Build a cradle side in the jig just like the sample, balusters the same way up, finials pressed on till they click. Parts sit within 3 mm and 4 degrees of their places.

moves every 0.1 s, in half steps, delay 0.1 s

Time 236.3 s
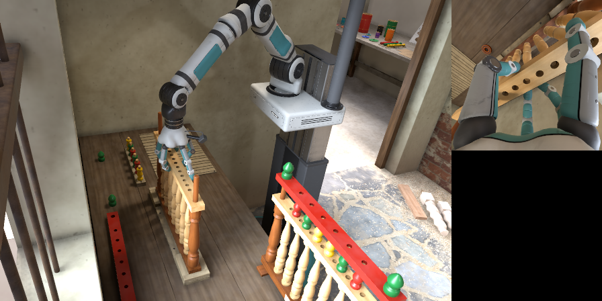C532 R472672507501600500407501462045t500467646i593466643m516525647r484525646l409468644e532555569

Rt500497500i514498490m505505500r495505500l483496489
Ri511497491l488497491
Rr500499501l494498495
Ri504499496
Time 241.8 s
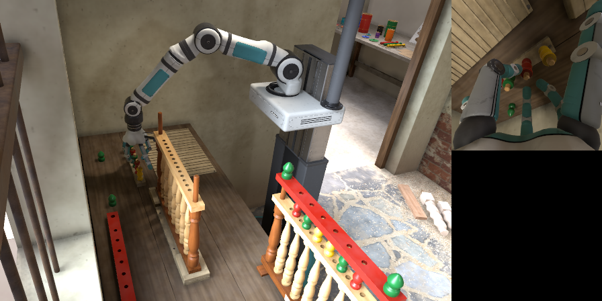C532 R421724589501600500408501462037t500474646i612463630m516522646r485522646l387464629e493590601

R504526502
R502516501
R502508501
R502502501
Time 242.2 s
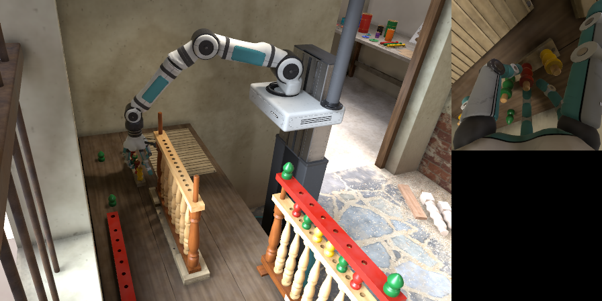C532 R421731589501600500408500462037t500474646i612463630m516522646r485522646l387464629e491595601

hold
Rt500503500i501500499m499498500r501498500
Rt500507500m497495500r503495500
Rt500509500m495492500r505492500
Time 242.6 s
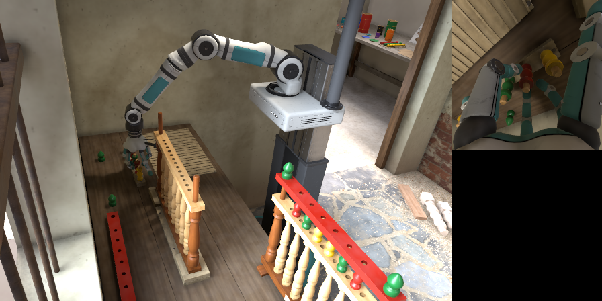C532 R421731589500600500408500462036t500474646i612463630m515522646r485521646l387464629e491595601

Rt500507500m494491500r506491500
Rt500508496i501500499m496494497r504494497l502500502
Rt500519488i498501501m490487490r510487490l506502505
Rt500528480i496501504m485480483r515480483
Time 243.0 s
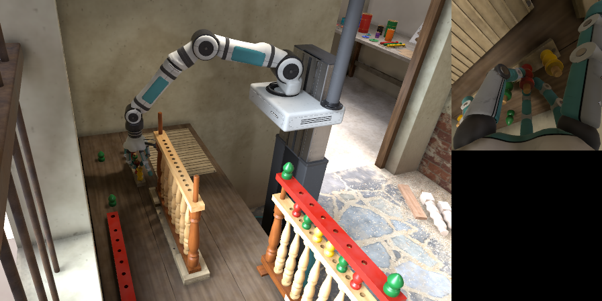C532 R421731589500600500408500462018t500483646i611464631m511514647r490514647l387464629e491595601

Rt500527480i494502505m485480483r515479483l506502505
Rt500527480i495502504m485479482r515479482l506502505
Rt500526480i495501504m484479482l506502505
Ri495501503l506502504
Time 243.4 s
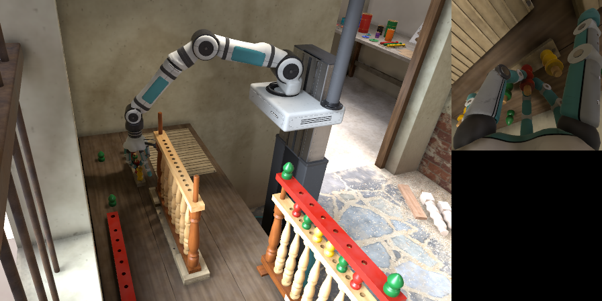C532 R421731589500600500408500462015t500486644i604466637m510513645r490513645l395466636e491595601

Ri497501502r516479482l506502504
Rl506502504
R501494503l506502504
R501486503
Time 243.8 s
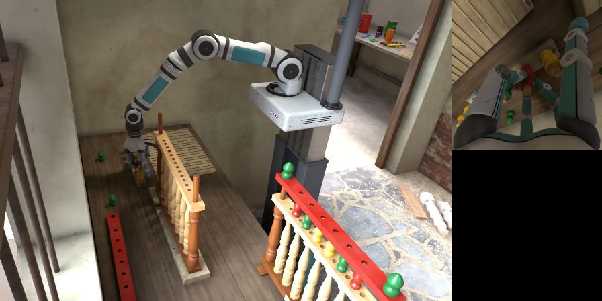C532 R421731589500600500408500462015t500486644i597468642m510513645r491513645l402468641e491595601

R502468501
R502448501502500501500
R504432502
R510418503
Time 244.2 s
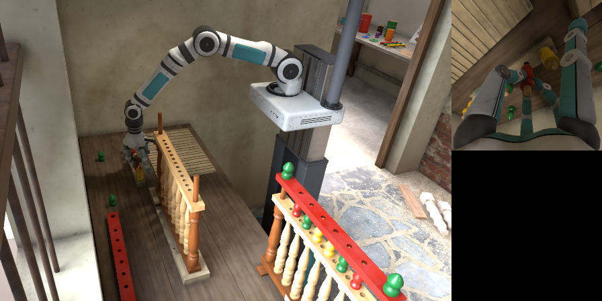C532 R421725589500600500408500462015t500486644i597469642m510513645r491513645l406470644e493590601

R528416507500500496500
R551422509502504492500
R572430513503506490500
R584432510501506489500
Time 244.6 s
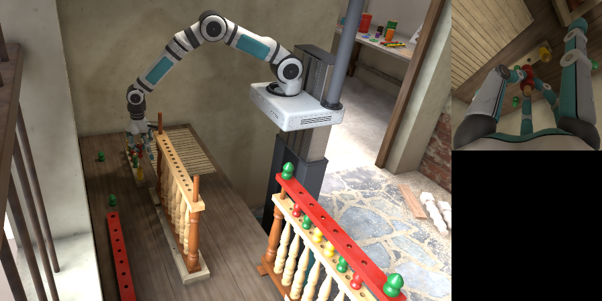C532 R427708590502600501407503463015t500486644i597469642m510513645r491513645l406470644e499575602

R589430503501506489500
R589428495503508490500
R585428486504508491500t500525481i503499498m483480482r516478481
R582426478504506491500
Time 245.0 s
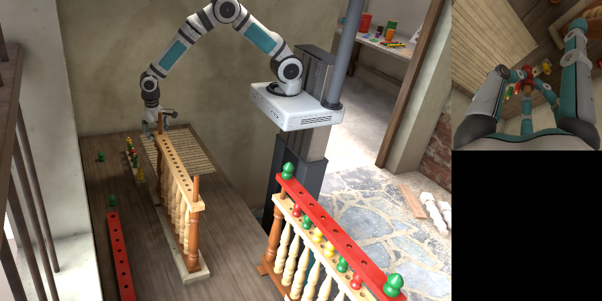C532 R445693591509600502406509468015t500486644i597469642m510513645r491513645l406470644e510558603

R579426465503504493500
R575426456
R568428446504502497500
R562430437
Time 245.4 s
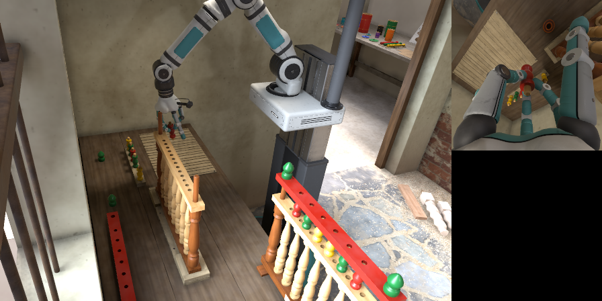C532 R462678583513599504405513471015t500486644i598468641m509513645r490513645l406470644e525545601

R554434426502500501500
R546438418501498503500
R543442412502498501500
R537448409501498503500
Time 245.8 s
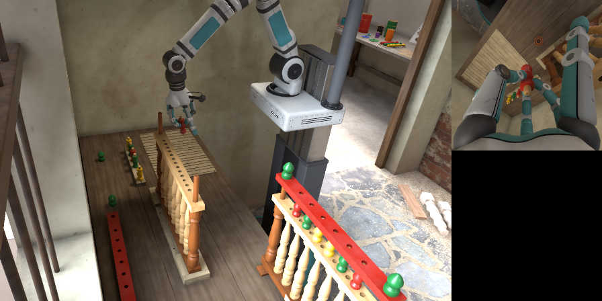C532 R474664568512599506405513471015t500486644i598468641m509513645r490513645l406470644e538538597

R533454405500496504500
R528458402500496504500
R522462400498496504500
R521468397498496504500
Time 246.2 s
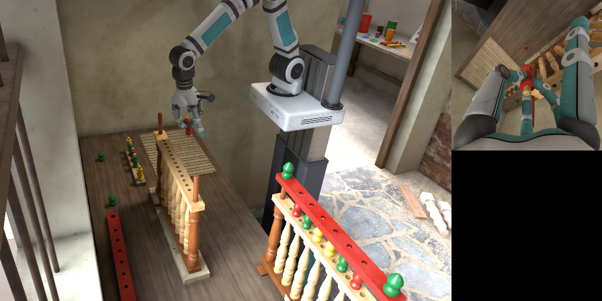C532 R481654546508599508405510469015t500486644i598468641m509513645r490513645l406470644e545536592

R519472396498496504500
R518476395496498503500
R514482393496498505500
R511488394496498505500
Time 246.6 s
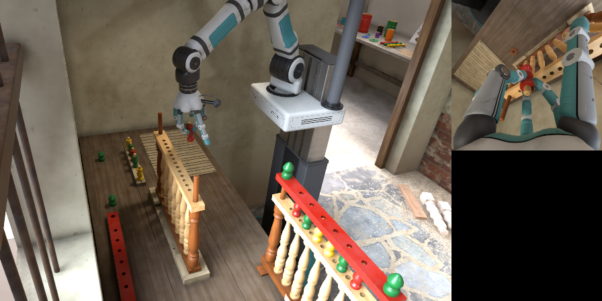C532 R484648523505600508406508467015t500486644i598468641m509513645r490513645l406470644e545539583

R508492393496496505500
R506496392494496504500
R506502392491496505500t500525482m482480482r517478481
R505508393491496505500
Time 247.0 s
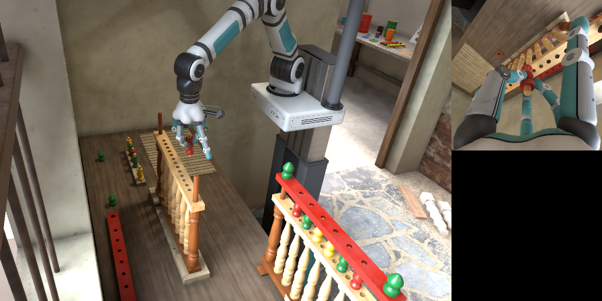C532 R486646499502600505407504464015t500486644i598468641m509513645r490513645l406470644e542547571

R501516407493496505500
R499526428493496505500
R500528458
R501524485
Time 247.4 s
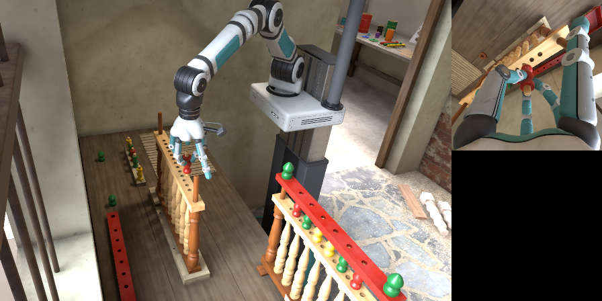C532 R486650478499600501408499462015t500486644i598468641m509513645r490513645l406470644e540557560

R499516502
hold
Rr518479480
hold
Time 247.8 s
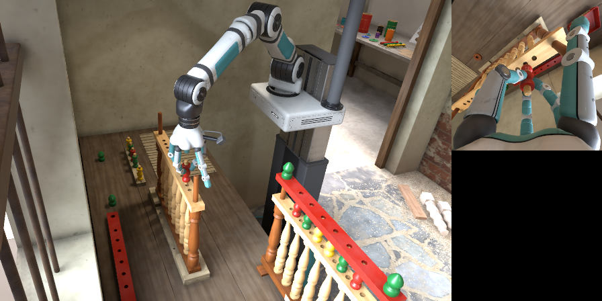C532 R485654476498600500408498461015t500486644i598468641m509513645r490513645l407470644e539559558

hold
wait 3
R505500504
R505502507
R505506507
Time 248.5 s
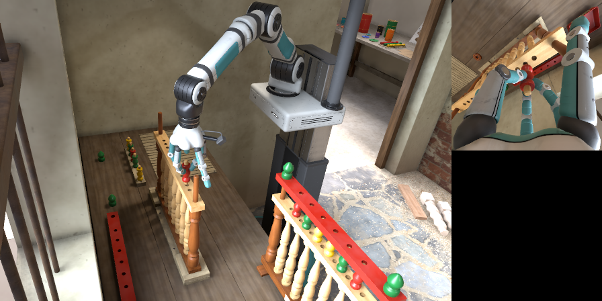C532 R486654476498600500408498461015t500486644i598468641m509513645r490513645l407470644e539559558

R504508506
R503510504
R501510503
R501508503
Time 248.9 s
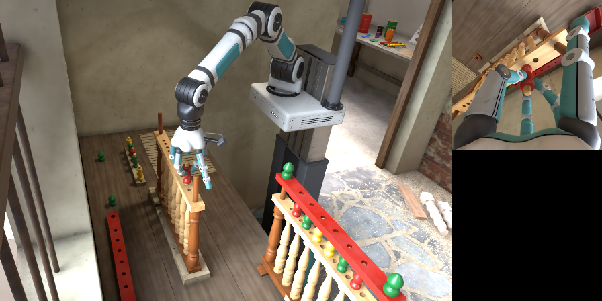C532 R486657476498600500408498461015t500486644i598468641m509513645r490513645l407470644e539559558

R500508504
R500506504
R501506503
hold
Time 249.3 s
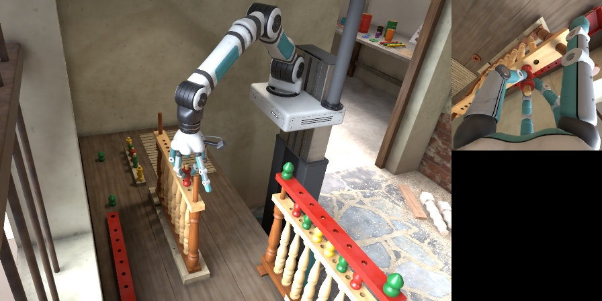C532 R486659476498600500408498461015t500486644i598468641m509513645r490513645l407470644e539560557

R503500504
hold
hold
hold
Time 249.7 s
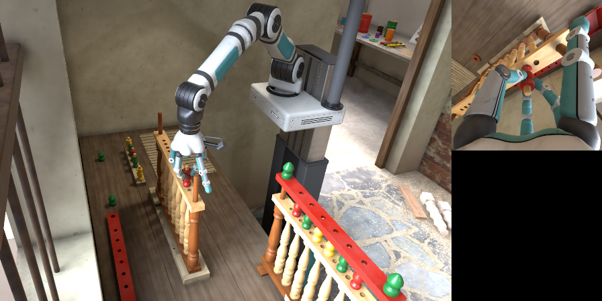C532 R486659476498600499408498461015t500486644i598468641m509513645r491513645l407470644e539560557

hold
hold
Rt500524483
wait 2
Rt500513492i501500499m490490492r510488491
Rt500501500i501500500m500499500r500499500
Rt500499500m500501500r500501500
hold
Rt500500499m500500499r500500499
Rt500500499i499500501m500501499r500501499
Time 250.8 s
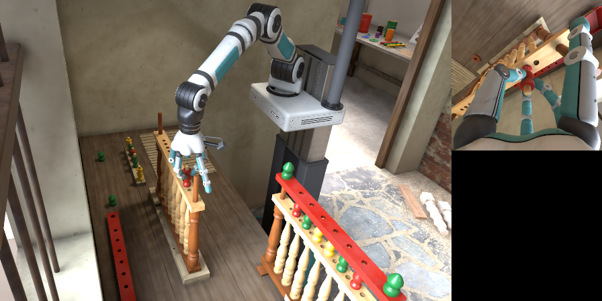C532 R486659476498600500408498461019t500484645i598468641m511515645r489515645l407470644e539560557

Rt500495500i500500501m503504500r497504500l499500499
Rt500490501i507497495m505507501r495507501l490497493
R501498503t500490502i510496492m505507502l488496492
Ri508497494m503504501l487496491
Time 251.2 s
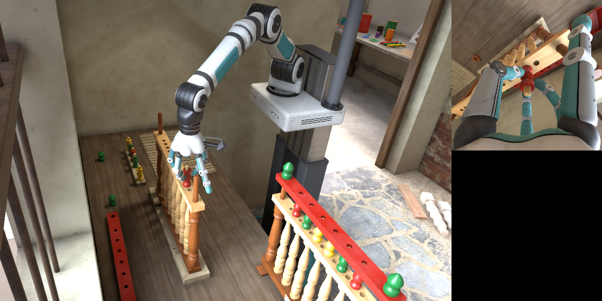C532 R486660476498600500408498461031t500477645i602467639m514519645r486520645l402468640e539560557

Rt500498501i505498495m501501501r499501501l489496492
Ri505499495l493497494
Ri504499497l496498496
hold
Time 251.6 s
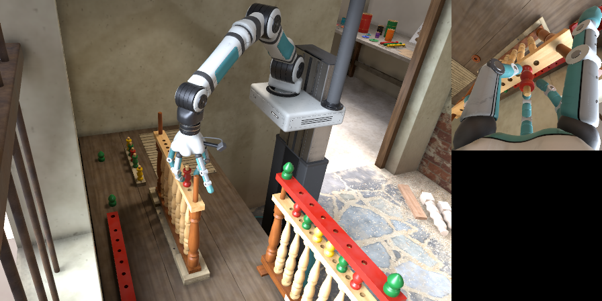C532 R486660476498600500408498461038t500473646i607465635m516522647r484522647l389464631e539560557

Rl498500498
R501492503i504499496l497499497
R503484504i503499497
R502468505
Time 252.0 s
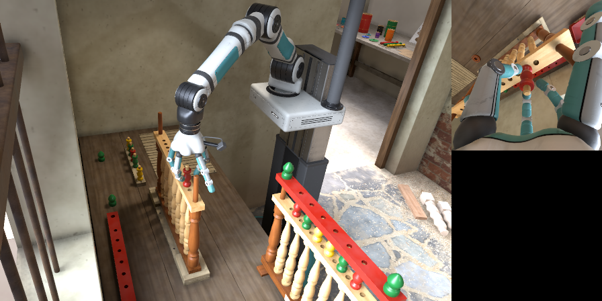C532 R486659476498600500408498461038t500473646i611464630m516522647r484522647l389464631e539560557

R501452507498500499500
R494444517
R482448538
R474464563501502498500
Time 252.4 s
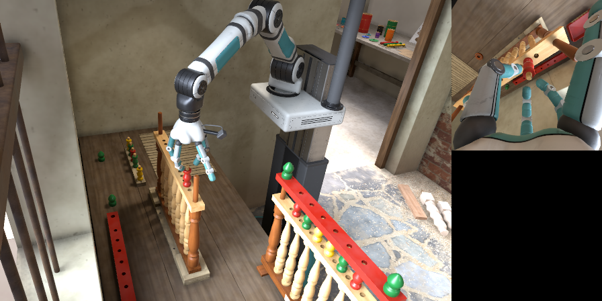C532 R485649478498600499408498461038t500473646i613463629m516522647r484522647l388463630e540556560

R475482588504502497500
R482496605504500495500
R491506611507498495500
R499516611507498495500
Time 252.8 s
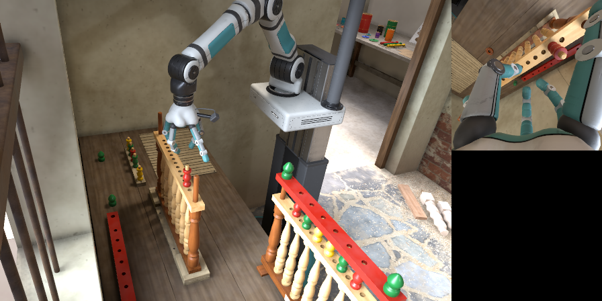C532 R480647498501600501408501462038t500473646i613463629m516522647r484522647l388463630e540549570

R505522609508498493500
R507526608506498492500
R510532607506496492500
R513536606506496492500
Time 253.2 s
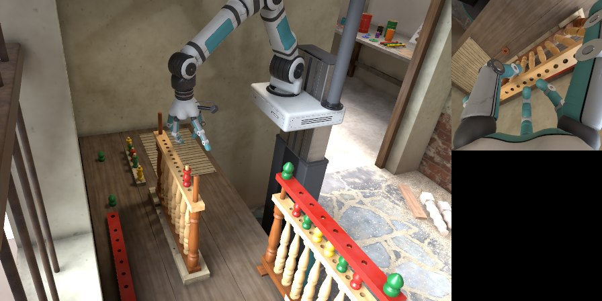C532 R481652521506600505409508460038t500473646i613463629m516522647r484522647l388463630e542542580

R512538604507498490500
R508542602507498490500
R507546601505500489500
R503548599504500491500
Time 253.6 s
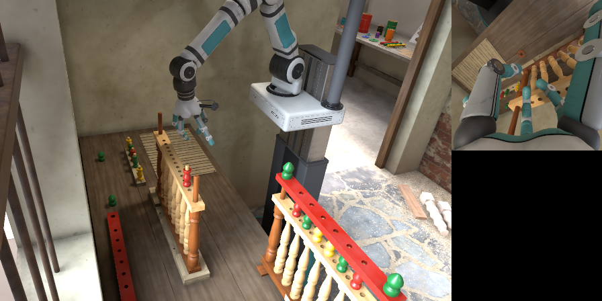C532 R484661543513599510410516459038t500473646i613463629m516522647r484522647l388463630e541539587

R498550599503502490500
R491556596503502490500
R481560593501502489500
R469560587499504493500
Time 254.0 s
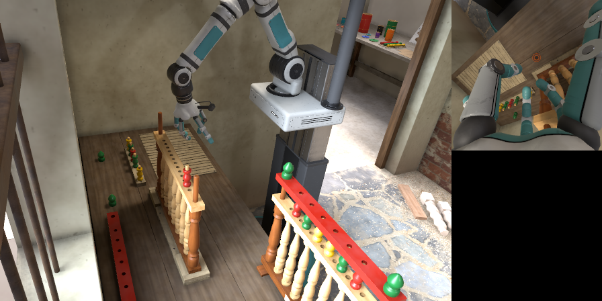C532 R483673563521597511411524460038t500473646i613463629m516522647r484522647l388463630e535541592

R459562580498504495500
R449562573496504498500
R439562566496504500500
R429558559496502505500
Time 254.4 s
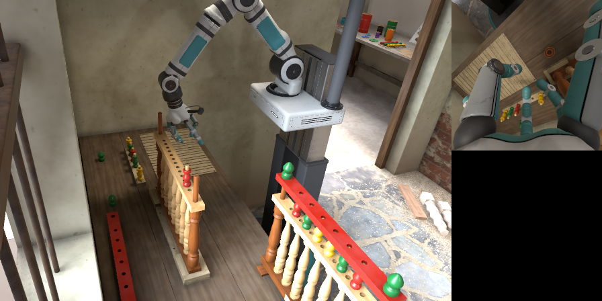C532 R473687580525596508411526462038t500473646i613463629m516522647r484522647l388463630e523548596

R422554551495502506500
R416552546496502509500
R413550542497500512500
R411546537496500513500
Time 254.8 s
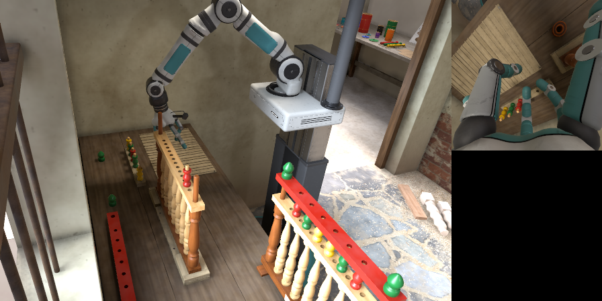C532 R456699590521598504410521463038t500473646i613463629m516522647r484522647l388463630e509559601

R408542533495500515500
R406538530497500516500
R404536529498498517500
R408532524498498517500
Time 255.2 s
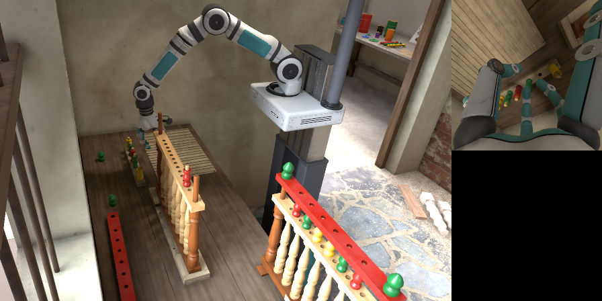C532 R435709598512599501408511462038t500473646i613463629m516522647r484522647l388463630e500572605

R417526520497500516500
R435518515497500514500
R459510511
R479502506499500506500
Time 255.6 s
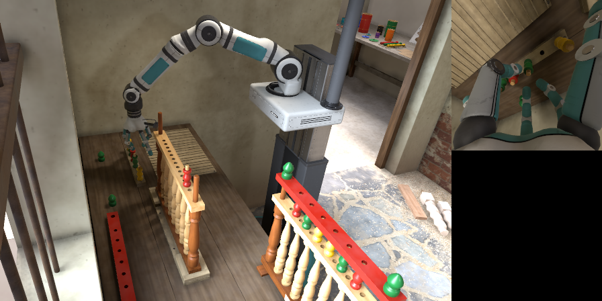C532 R419714602502600500408502461038t500473646i613463629m516522647r484522647l388463630e494583608

R493498501500500504500
R500498500
hold
hold
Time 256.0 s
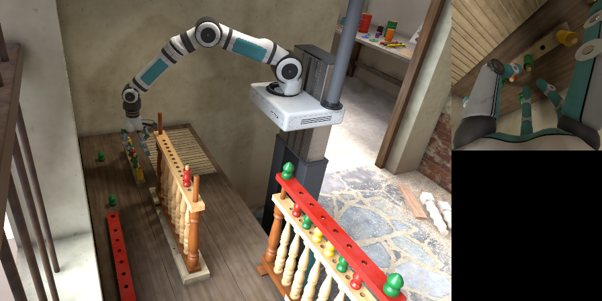C532 R417715602500600500408500461038t500473646i613463629m516522647r484522647l388463630e493585609

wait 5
R503498499
hold
hold
hold
R501510498
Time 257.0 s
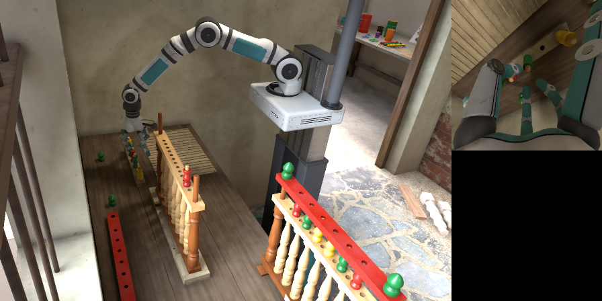C532 R417715602500600500408500461038t500473646i613463629m516522647r484522647l388463630e493585608

R500524496
R500536496
R499540497
R500542500
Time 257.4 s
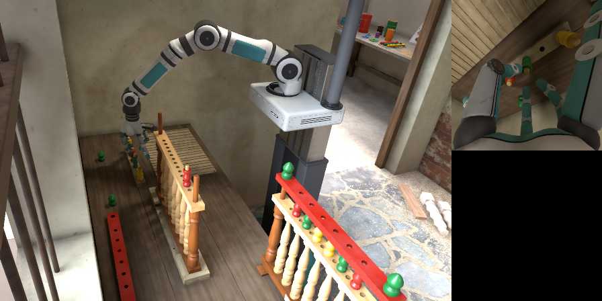C532 R416720601500600500408500461038t500473646i613463629m516522647r484522647l388463630e492589608

R502540501
R502534501
R502526501
R502516501
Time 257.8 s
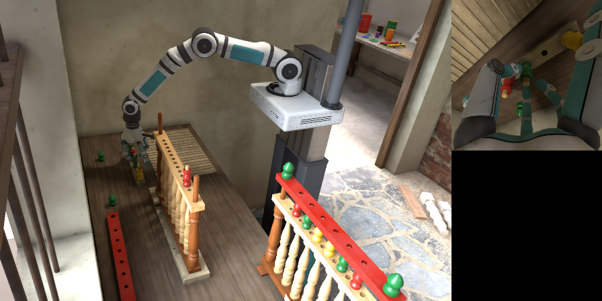C532 R416729601500600500408500461038t500473646i613463629m516522647r484522647l388463630e490596608

R504510502
hold
hold
Rt500501500m499498500r501499500l499500499
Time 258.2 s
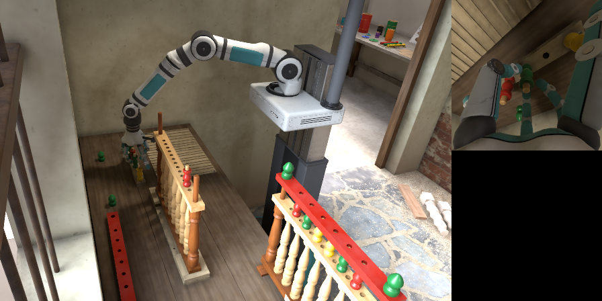C532 R416731601500600500408500461038t500473646i613463629m516522647r484522647l388463630e490598608

Rt500505500m497496500r503496500
Rt500508500m495493500r505493500
Rt500510500m494492500r506491500
Rt500505500m497495500r503495500
Rt500505500m497496500r504495500
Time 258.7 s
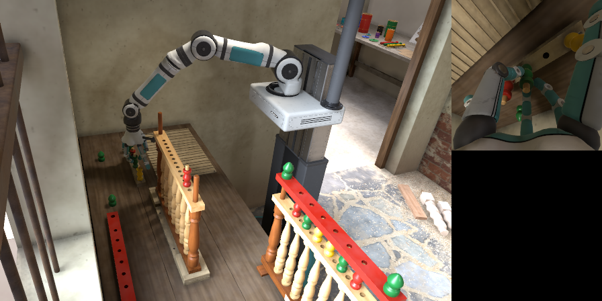C532 R416731601500600500408500461023t500481647i613463629m512516647r488516647l390464631e490598608

Rt500510495i498501502m494492495r506493495l499500499
Rt500519488i494502505m489486489r511486489l502501502
Rt500520486m488484487r512484487l505502504
Rt500516489i494502505m490487490r510486490l506502505
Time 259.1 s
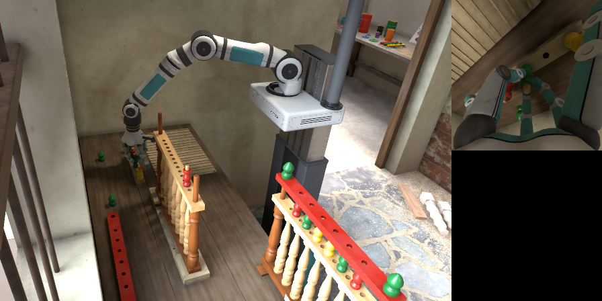C532 R416731601500600500408500461016t500485646i611464631m510513647r490513647l391465633e490598608

Ri494502505l506502505
Rt500518488i494502505m489487489r511485489l506502505
R502498501t500519487i494502504m488486488r511485488l504501503
R502496501t500520487i494502504m488485488r512484487
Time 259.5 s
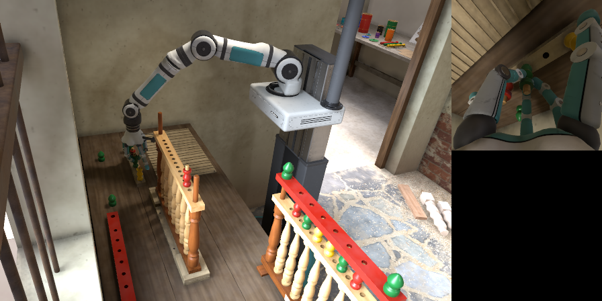C532 R416731601500600500408500461015t500485645i603467637m510512646r490513646l398467638e490598608

R502490501t500520486i493502504m487484488r512483487
R502480501t500521485i493502504m487483487r513482486
R500462500503500499500t500522485i494502504
R503444499i494502503m486483486l501500500
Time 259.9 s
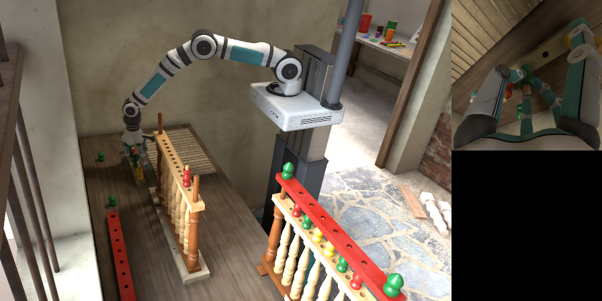C532 R416730601500600500408500461015t500485645i595469642m509512646r490513646l400467640e490596608

R507426499i497501502r514481485
R514418498499500497500
R533420496501504494500i499500500l504501502
R554428493502506492500i500500499l506502503
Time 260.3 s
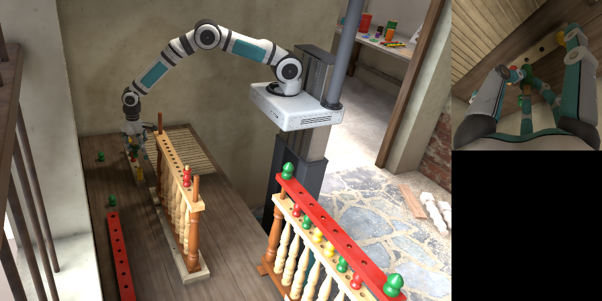C532 R417715601501600501408501461015t500485645i591470645m509512646r491513646l401468640e493585608

R572432488501508489500
R583434485502508487500i499500500l505502503
R587436482503508488500l505502503
R585436477503508488500
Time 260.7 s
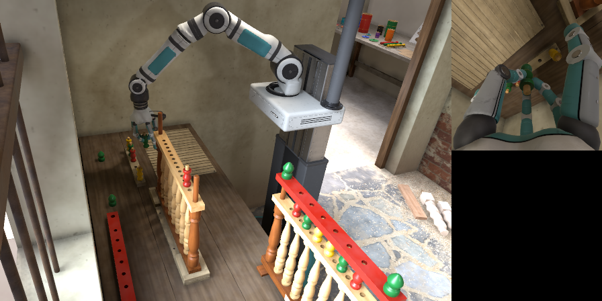C532 R432700598507600501406508467015t500485645i590471644m509512646r491513646l407470643e502569606

R584436470503506490500
R581434466504506491500
R579434461
R576434454504502495500
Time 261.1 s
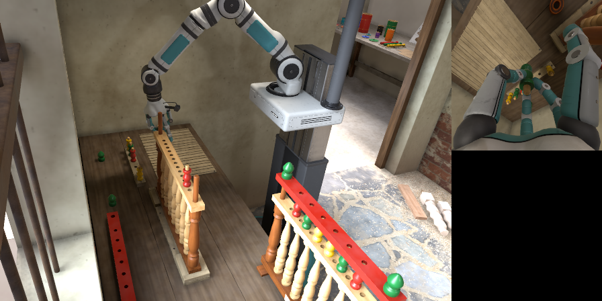C532 R450687592514599504405514472015t500485645i589471645m509512646r491513646l411471645e514554603

R571436446504500497500
R567438439503496499500
R560442431502494501500
R556446427502494501500
